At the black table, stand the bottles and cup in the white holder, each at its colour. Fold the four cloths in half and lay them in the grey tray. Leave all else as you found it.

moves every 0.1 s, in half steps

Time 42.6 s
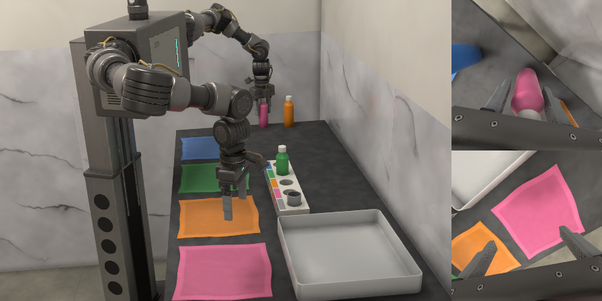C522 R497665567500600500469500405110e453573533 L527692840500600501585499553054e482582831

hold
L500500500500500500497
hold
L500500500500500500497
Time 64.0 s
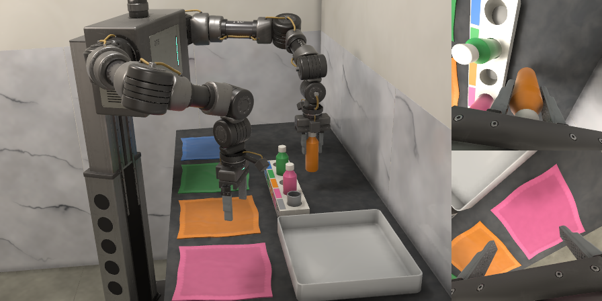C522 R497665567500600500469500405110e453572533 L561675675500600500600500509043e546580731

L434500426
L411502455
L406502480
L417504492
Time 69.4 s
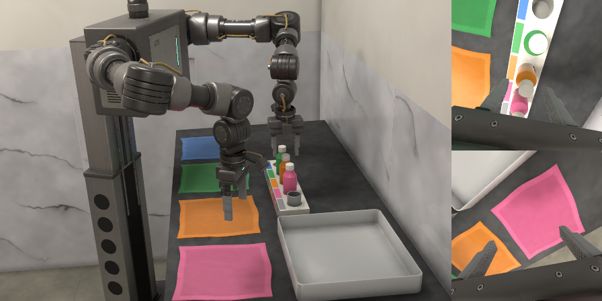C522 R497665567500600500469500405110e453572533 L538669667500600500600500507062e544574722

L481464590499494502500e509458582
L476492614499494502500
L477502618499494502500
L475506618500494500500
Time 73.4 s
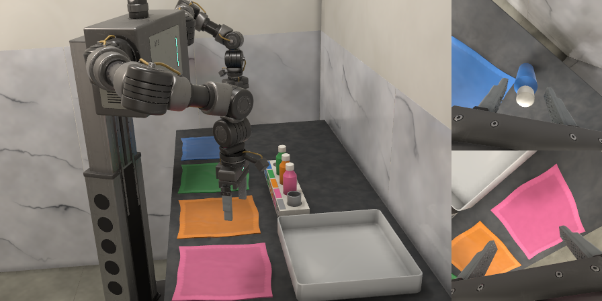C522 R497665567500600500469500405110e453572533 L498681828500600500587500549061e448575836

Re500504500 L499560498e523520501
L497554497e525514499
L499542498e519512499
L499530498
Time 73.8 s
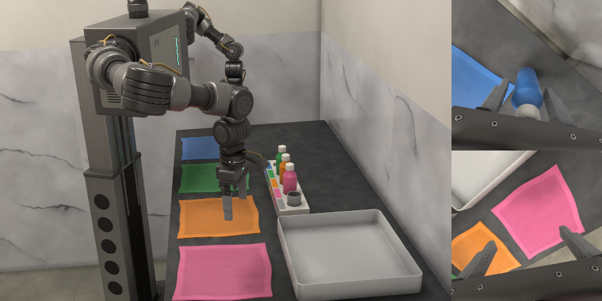C522 R497665567500600500469500405110e453572533 L497691828500600501587500549061e453579836

L500516500
L500506500
hold
hold
hold
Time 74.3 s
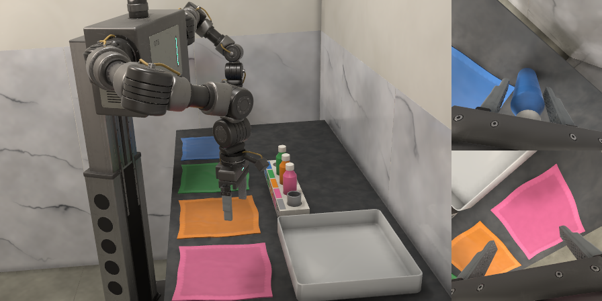C522 R497665567500600500469500405110e453573533 L497693828500600501587500549061e454579836

L500500500500500500497
hold
hold
L500498500500500500497
L500498500500500500497
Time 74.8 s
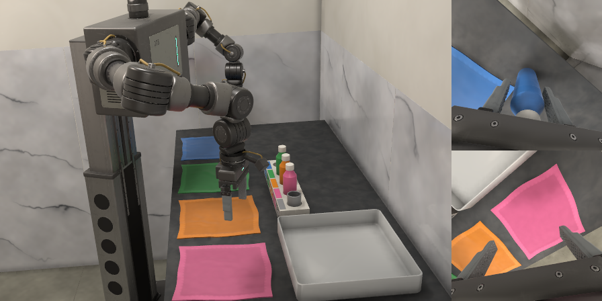C522 R497665567500600500469500405110e453572533 L497692828500600501587500549055e454579836

L500500500500500500497
L500500500500500500497
L500500500500500500497
L500500500500500500497
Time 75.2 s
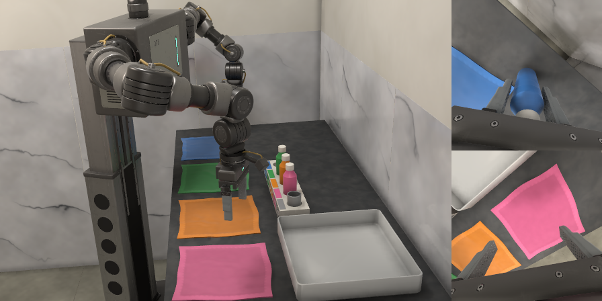C522 R497665567500600500469500405110e453572533 L497692828500600500587500549049e455579836

L498500499500500500497
L500500500500500500497
L500500500500500500497
L500500500500500500497
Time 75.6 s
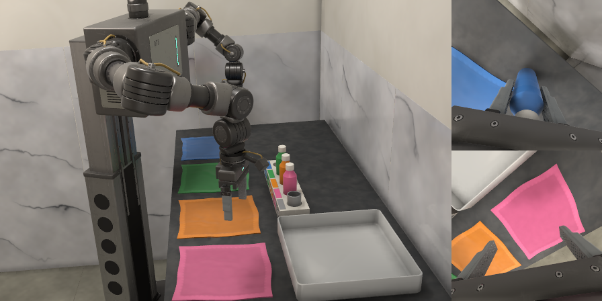C522 R497665567500600500469500405110e453572533 L497693828500600501587500549044e455579836

L499500498500500500497
L499500498500500500497
hold
L500500500500500500497
L500500500500500500497
L500500500500500500497
L500500500500500500497
hold
L500500500500500500497
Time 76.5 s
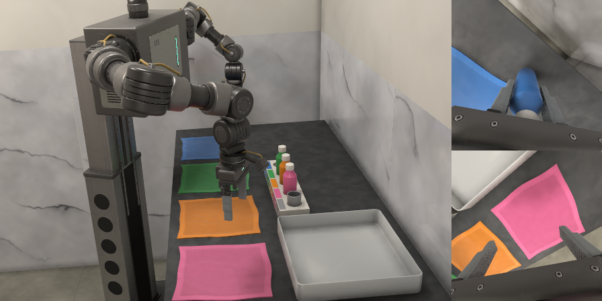C522 R497665567500600500469500405110e453572533 L497693828500600501587500549043e455579836

L500492500
L500478500
L501458498
L499440496
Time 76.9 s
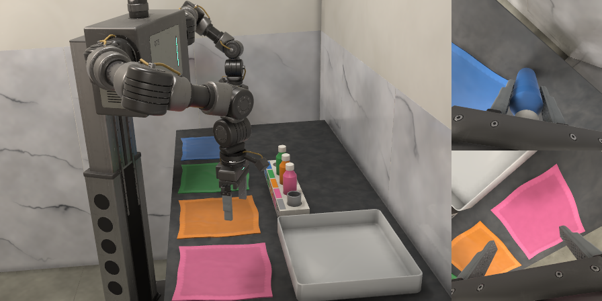C522 R497665567500600500469500405110e453573533 L498687828500600501587500549043e452578836

L504428478500502500500e473484500
Re500496500 L515428450500506500500e490490499
Re500496500 L525442422500508500500e519496499
L530470405500510500500e551504498
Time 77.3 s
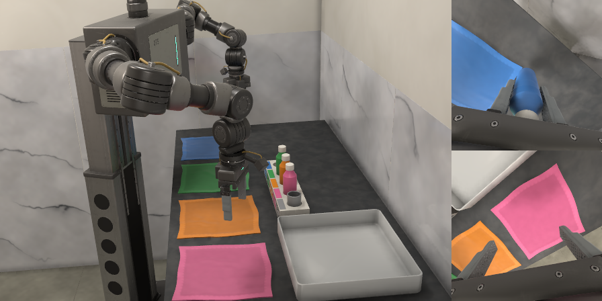C522 R496665567500600500469500405110e453572533 L500675817500600501589499545043e450575836

L535490398500510500500e576508498
L534498393499512502500e592512494
L532498393498512501500
L532498393498510499500
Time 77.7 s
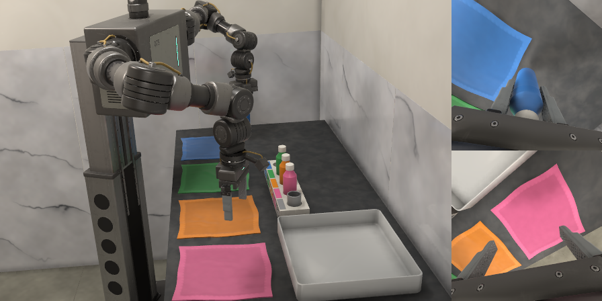C522 R497665567500600500469500405110e453572533 L507674796500600500592500538043e467578835

L533498391500510500500
L533498391500512500500
L534498393500512500500
L534498393498510499500
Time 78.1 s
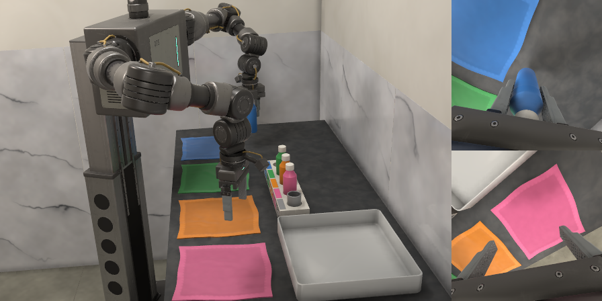C522 R497665567500600500469500405110e453572533 L514674774500600501595499531043e492580827

L534498393498510499500
L532498393498510501500e617512416
L532498393499512502500e616504405
L534498393500512500500e609490399
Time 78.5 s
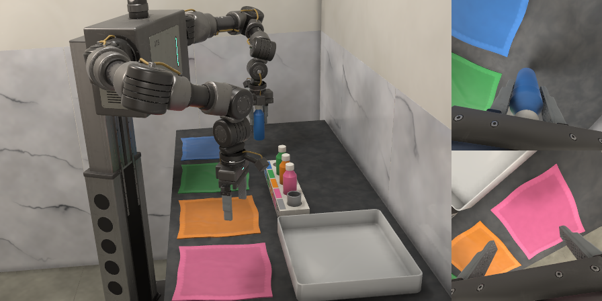C522 R497665567500600500469500405110e453572533 L520674753500600500597500524043e515583811

L532496393500512500500e598488394
L532496393500510500500e589484384
L531498395500510500500e576484385
L531498395498510499500e563484387
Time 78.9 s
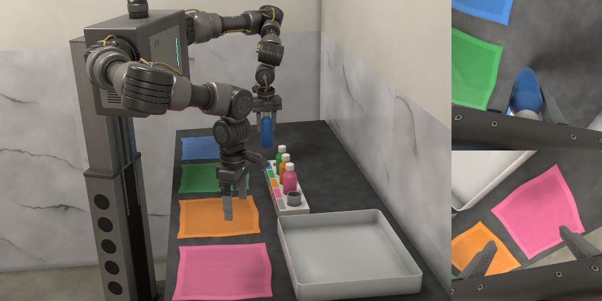C522 R497665567500600500469500405110e453572533 L527674732500600500599500517043e534580789

L532498393498512499500
L533496395498510499500
L532498401498510499500
L525506416500510500500
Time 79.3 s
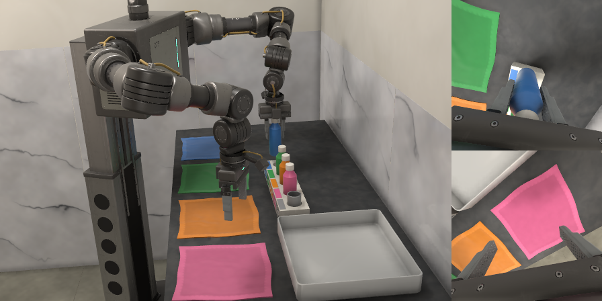C522 R497665567500600500469500405110e453572533 L533674711500600500600500510043e543579768

L518514439500508500500
L511522464
L505522485
L501512496
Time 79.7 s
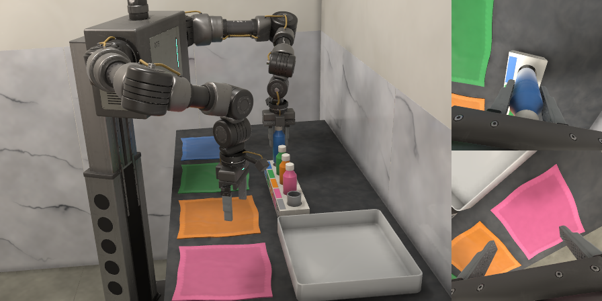C522 R497665567500600500469500405110e453572533 L536678704500600500600500507043e545582758

hold
hold
hold
L500500500
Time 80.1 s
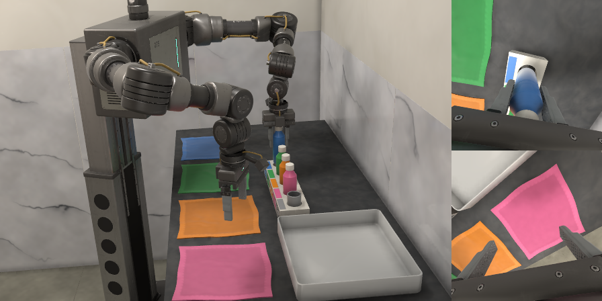C522 R497665567500600500469500405110e453572533 L535678704500600500600500507043e545583758

L500504500
L501508502501500498500
L499510502
L500512500
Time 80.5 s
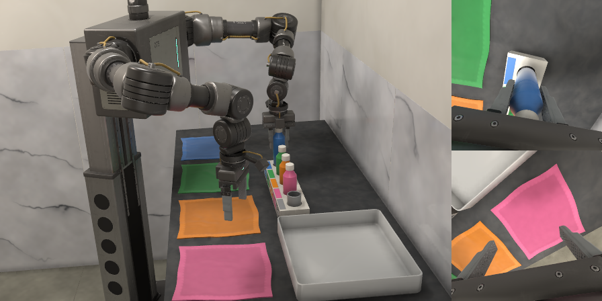C522 R497665567500600500469500405110e453572533 L536680704500600500600500507043e545584758

L500512500
L500512500
L500510500
L500510500
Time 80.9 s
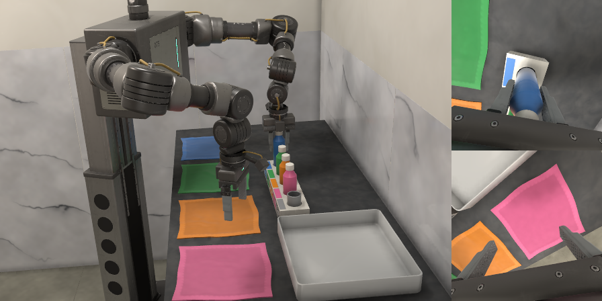C522 R497665567500600500469500405110e453572533 L536682704501600500600499507043e545586758

L500510500
L500512500
L500512500
L500512500
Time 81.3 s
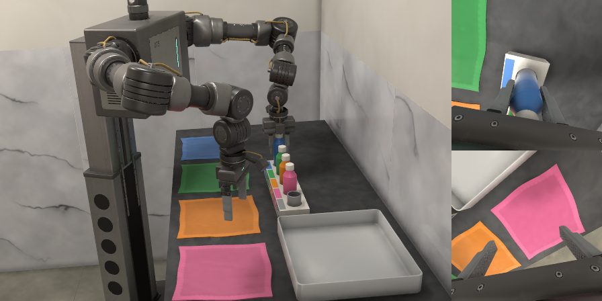C522 R497665567500600500469500405110e453572533 L536685704501600500600499507043e544588757

L500512500
L500512500
L499510502
L498510501
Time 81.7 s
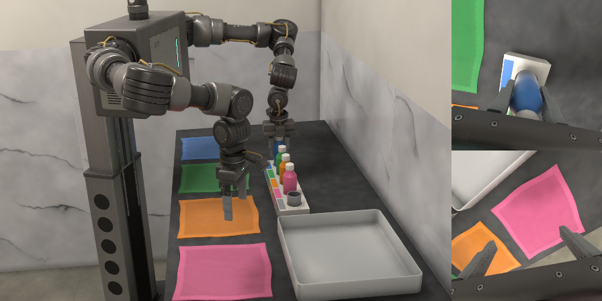C522 R497665567500600500469500405110e453572533 L536687704501600500600499507043e544590757

L500510500
L500512500
L500512500
L500512500
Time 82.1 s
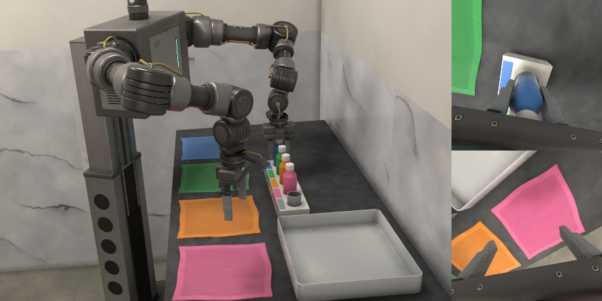C522 R497665567500600500469500405110e453572533 L536690704501600500600499507043e544591757

L500510500
L500510500
L500498500
hold
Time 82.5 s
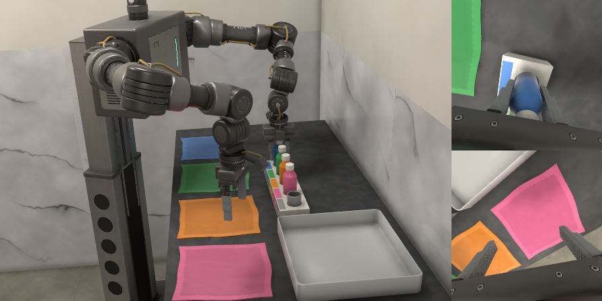C522 R496665567500600500469500405110e453572533 L536691704501600500600499507043e544592757

L500498500
hold
hold
hold
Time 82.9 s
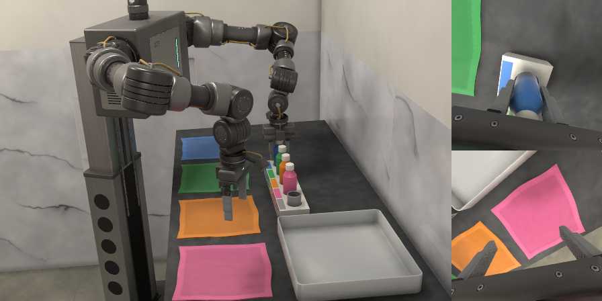C522 R497665567500600500469500405110e453572533 L536691704501600500600499507043e544592757

L500500500500500500519
hold
L499500502
hold
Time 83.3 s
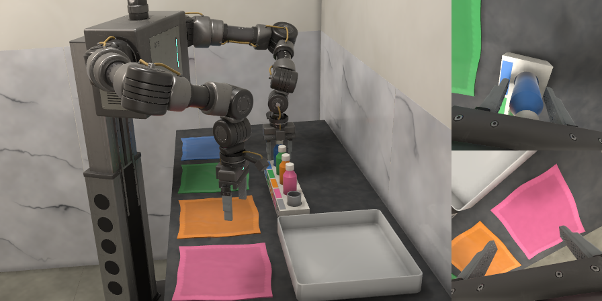C522 R497665567500600500469500405110e453572533 L536691704501600500600499507062e544592757

hold
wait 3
R504500507500496500500 L500480500
R508498515500490500494 L500456500
R513498527500484500500 L501424498
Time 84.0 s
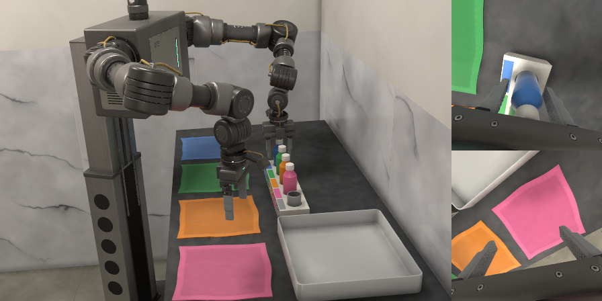C522 R497665567500600500470500405110e454572534 L536688704501600500600499507062e544590757

R517498534500480500490 L498408499e505428504
R520498539500476500500 L497398495
R522498540500474500497 L496404493502496501500e502410492
R520498537500476500500 L495436490502484501500e502434488
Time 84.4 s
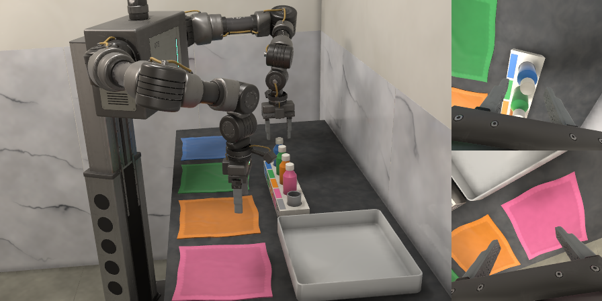C522 R501665575500600500487500401097e461572537 L535668704501600500600499508062e545575758

R519498535500478500496 L495468488499470502500
R517498534500478500500 L493492488499462502500
R519498535500476500497 L494496486500460500500e502492480
R519498535500476500500 L492498485500462500500e502486478
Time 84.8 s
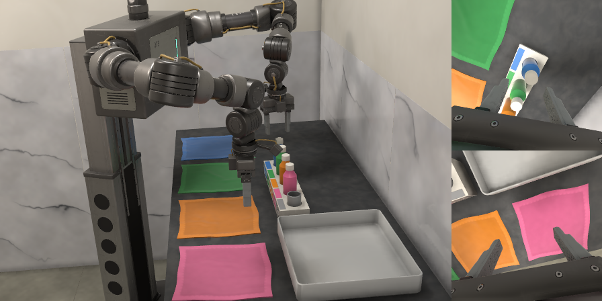C522 R505665582500600500503500400090e467572542 L534664701500600500595500531062e545570755

R517498534501476498496 L491498483500462500500
R517498534501476498500 L491498483500460500500
R517498534500476500497 L491500483500460500500
R519498535500478500500 L491500483500462500500
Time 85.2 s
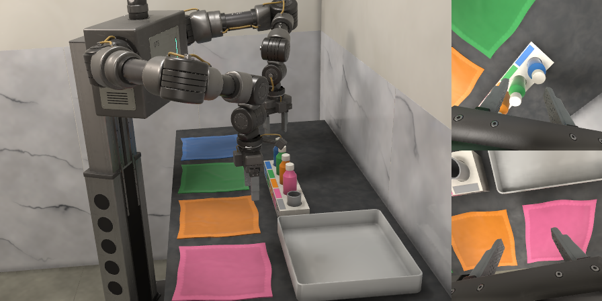C522 R508664588500600500517500401083e473571546 L533663698500600500585500552062e546569751

R518498537500478500497 L491500483500462500500
R519498535500478500500 L491500483500462500500
R518498532500476500496 L491500483500460500500
R517498534500476500500e527492529 L491498483500460500500e501488477
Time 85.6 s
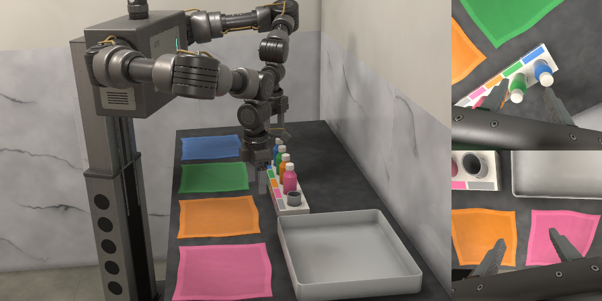C522 R512664595500600500532500405076e478571552 L531663695500600500569500573062e546570747

R517498534500476500497e526492531 L491498483500462500497e500476473
R519498535500478500500e524492530 L491498483500462500500e500480473
R519498535500478500497 L491500483500462500500
R519498535500478500500 L491500481500460500500
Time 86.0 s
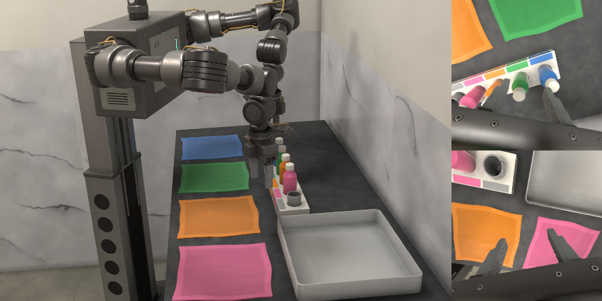C522 R516664603500600500549500413070e484570558 L529663691500600500543499590059e546567742

R518498532500476500496 L491500483500462500500
R517498534500476500500 L491500483500462500500
R517498534500476500497 L491498483500462500500
R519498535500478500500 L491498483500460500500
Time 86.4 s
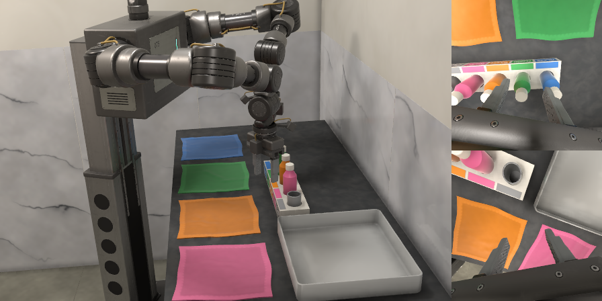C522 R519663609500600500563500422063e488570564 L527663687500600501518499598059e546568738

R519498535500478500497 L491500483500460500500
R519498535500478500500 L491500483500460500500
R518498532501478498500 L492500483498462499500
R515498527501480498500 L494498486498470499500
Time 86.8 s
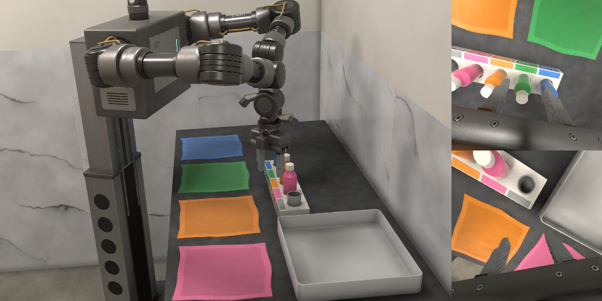C522 R523663616500600500574500433060e492569570 L525663684500600500490500600059e546569735

R510498522500486500500 L495500488500478500500
R505500512 L495500494500488500500e500494494
R501500504500498500497 L497500497
R500500500500500500497
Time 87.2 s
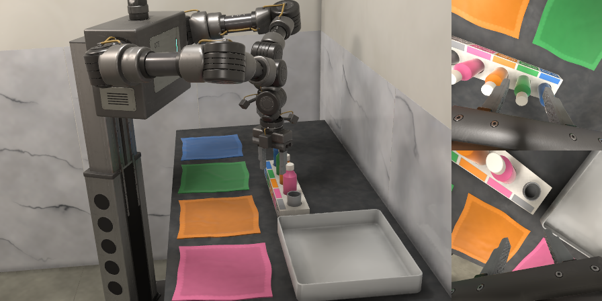C522 R525663619500600500578500438057e494569573 L525663682500600500480500598059e546569733

hold
hold
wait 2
B500500502
B500500507
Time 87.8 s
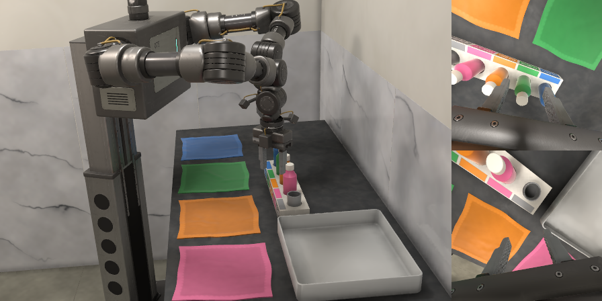C522 R525663619500600500578500438057e494569573 L525663682500600500480500598059e546569733

B500500514
B500500522
L501500504 B500500530
B500500537
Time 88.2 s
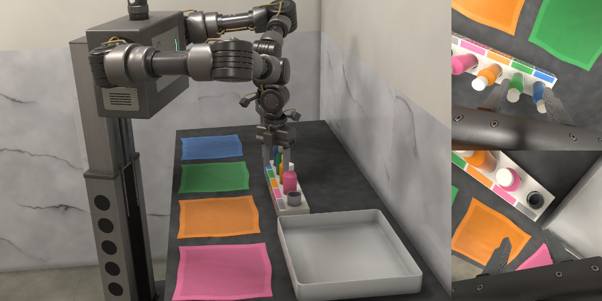C522 R528663625500600500582500442057e500569578 L524663688500600500474500597059e543569741

R501500502 B500500544
R501500502500498500500 B500500550
B500500557
L499500502 B500500562
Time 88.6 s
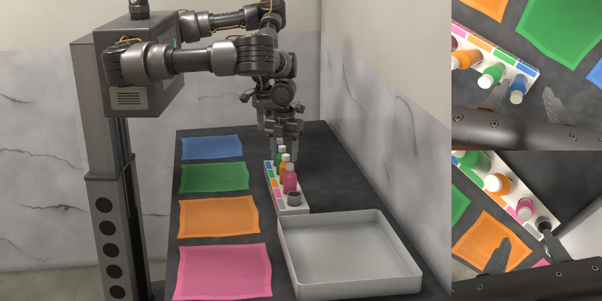C522 R536663642500600500589500455057e515569591 L523663704500600500461500592059e533569758

B500500568
B500500572
B500500576
R498498501 L498500501500498500500 B500500579
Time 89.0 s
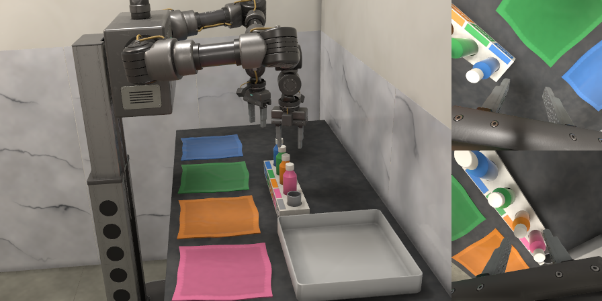C522 R542663668500600500597500474057e532569614 L517663726500600500443500582059e516569781

B500500583
B500500585
R499500502 B500500585
L500498500 B500500587
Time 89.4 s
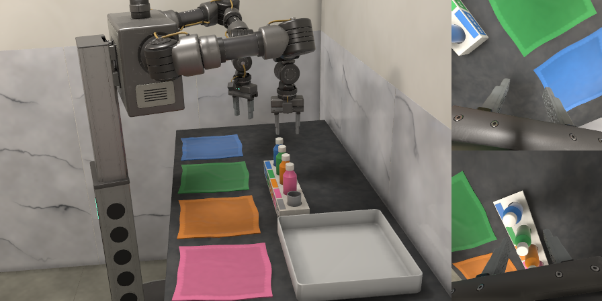C522 R542663700500600500600500499057e546569645 L503663750500600500424500565059e489569803

B500500588
B500500588
B500500586
B500500584
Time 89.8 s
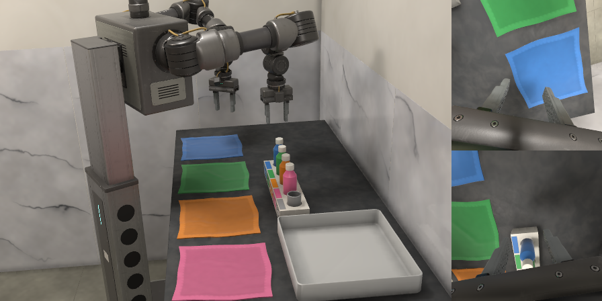C522 R534663732500600500597500524057e552569679 L484663770500600500410500544059e457569818

B500500581
B500500578
B500500574
B500500570
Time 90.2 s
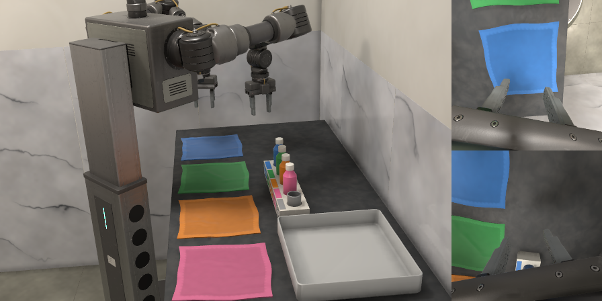C522 R522663755500600500590500543057e549569711 L466663783500600500403500525059e426569824

B500500564
B500500559
B500500554
B500500547
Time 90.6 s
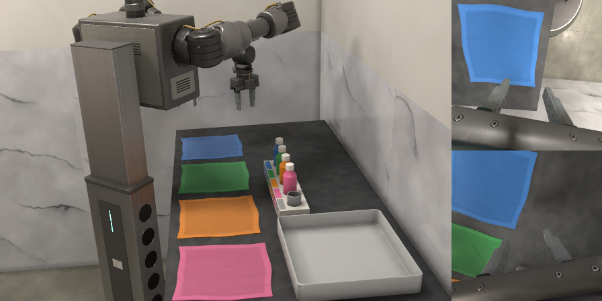C522 R506663775500600500580500560057e543569734 L445663791500600500400500505059e401569824

R501500498 B500500540
L502500499 B500500533
R503500497 B500500526
B500500518
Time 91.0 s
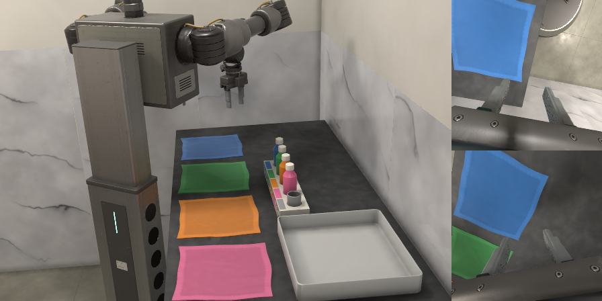C522 R496663784500600500573500568057e537569747 L434663794500600500400500494059e387569822

L502500499500502500500 B500500510
hold
hold
hold
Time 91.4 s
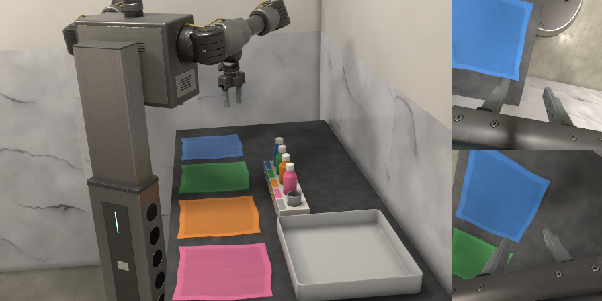C522 R495663785500600500572500569057e536569749 L432663794500600500400500494059e385569822

hold
hold
R498504499500496500500 L503504497500492500500
R498510499500490500500 L508510494500482500500
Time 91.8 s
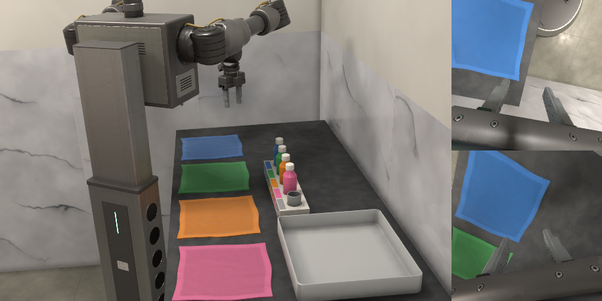C522 R495663785500600500571500570057e536569749 L433663794500600500400500492059e385569821

R498516499500484500500 L513516491500472500500
R498520499500480500500 L516520488500464500500
R498522499500478500500 L517522486500460500500
R496522499500478500500 L517522486500458500500
